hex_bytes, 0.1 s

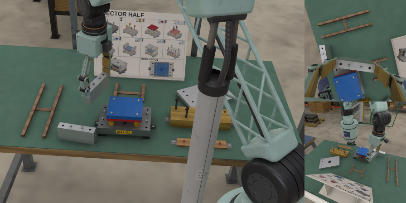R -170 923 1244, -1 100 1, 42 -1 91, 140. Base. Camera 1069, 3 63 78, 100 -5 0

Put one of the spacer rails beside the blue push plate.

79B78B7ED7F980171B461800800800
